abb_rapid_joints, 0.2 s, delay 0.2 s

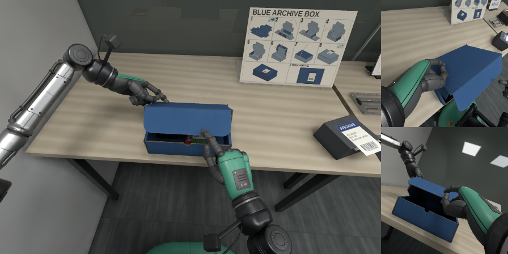R joints -37 11 -21 135 98 3 -91, 364 -47 882, 70 39 -59, 64 2 77, 0, tips 32 78 95, 29 110 121, 5 41 64, -10 38 59, -22 38 55. L joints 45 35 -30 89 81 -84 27, 502 113 907, -53 -53 -66, -85 37 38, 0, tips 32 -78 94, 29 -110 121, 6 -40 64, -10 -38 59, -22 -37 54. Torso joints 249. Base. Head 0 45. Camera 131 1 1295, 62 0 -79, 0 -100 0
T_ROB_R: MoveAbsJ [-37.5,10.9,-20.7,135.3,98.1,3.5,-91.5], vmax, fine, tool0;
T_ROB_R: g_MoveTo 0.0;
T_ROB_R: Set_thumb [32.3,77.6,94.6];
T_ROB_R: Set_index [29.0,110.1,121.3];
T_ROB_R: Set_middle [5.3,40.5,63.8];
T_ROB_R: Set_ring [-9.8,37.6,58.8];
T_ROB_R: Set_little [-21.7,37.6,54.5];
T_ROB_L: MoveAbsJ [45.1,35.3,-30.2,88.7,80.9,-83.7,27.4], vmax, fine, tool0;
T_ROB_L: g_MoveTo 0.0;
T_ROB_L: Set_thumb [32.4,-77.8,94.3];
T_ROB_L: Set_index [29.0,-110.4,121.1];
T_ROB_L: Set_middle [5.6,-40.1,64.0];
T_ROB_L: Set_ring [-9.9,-37.5,58.9];
T_ROB_L: Set_little [-21.9,-37.3,54.4];
Set_torso [249.0];
Set_base [0.0,0.0,0.0];
Set_head [0.0,44.9];

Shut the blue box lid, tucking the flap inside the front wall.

T_ROB_R: MoveAbsJ [-23.4,12.9,-36.6,125.1,93.9,18.2,-89.4], vmax, fine, tool0;
T_ROB_R: g_MoveTo 0.1;
T_ROB_R: Set_thumb [32.2,77.6,94.6];
T_ROB_R: Set_index [29.1,110.2,121.2];
T_ROB_R: Set_middle [5.3,40.5,63.7];
T_ROB_R: Set_ring [-9.5,37.5,58.3];
T_ROB_R: Set_little [-21.4,37.6,54.5];
T_ROB_L: MoveAbsJ [45.1,35.3,-30.3,88.7,80.9,-83.8,27.5], vmax, fine, tool0;
T_ROB_L: Set_thumb [32.5,-78.0,94.9];
T_ROB_L: Set_index [28.0,-108.1,122.0];
T_ROB_L: Set_ring [-9.9,-37.3,58.6];
T_ROB_L: Set_little [-21.3,-37.6,54.9];
Set_base [-0.1,0.1,0.0];
Set_head [0.2,44.9];
